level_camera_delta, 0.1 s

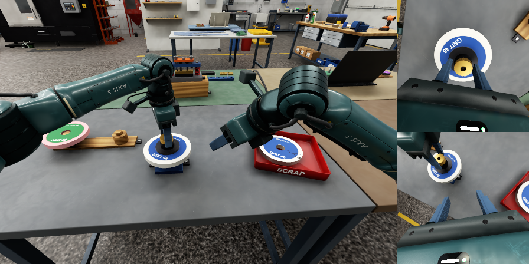R 66 270 342, -40 78 48, 77 0 63, 62. L -98 338 435, 0 100 0, -37 0 93, 47. Base. Head -4 36. Camera 1314, 0 59 81, 100 0 0

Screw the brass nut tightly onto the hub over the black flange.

R500500500 L500500500500525500460 B500500500 E499500
